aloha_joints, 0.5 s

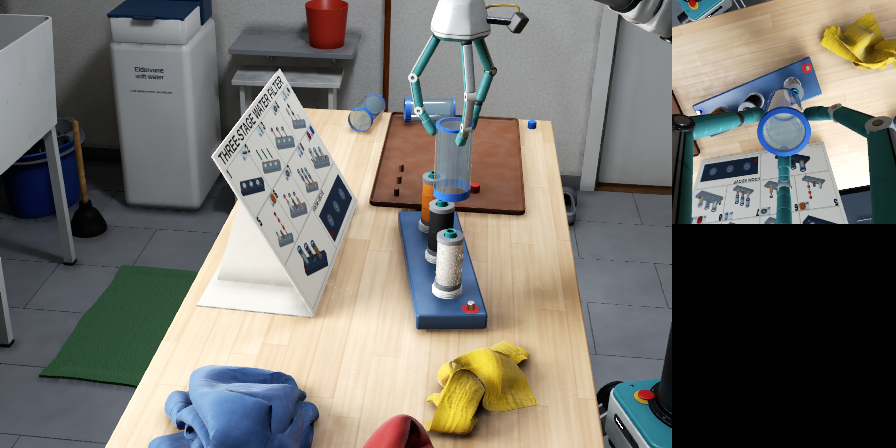R joints 116 -8 -89 36 -76 106 -162, 610 156 1114, -1 0 -100, 87 49 -1, 50, tips 0 -31 199, 27 16 199, -27 16 199. Torso joints 283. Base. Camera 1021 1439 1642, -16 -88 -46, -98 18 0
[2.027, -0.142, -1.545, 0.635, -1.327, 1.844, -2.833, 0.29, 0.000, -0.031, 0.199, 0.027, 0.016, 0.199, -0.027, 0.016, 0.199, 0.283, 0.000, 0.000, 0.000]

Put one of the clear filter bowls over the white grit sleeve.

[1.973, -0.180, -1.562, 0.629, -1.351, 1.782, -2.857, 0.20, 0.000, -0.019, 0.196, 0.009, 0.004, 0.193, -0.010, 0.005, 0.194, 0.283, 0.000, 0.000, 0.000]
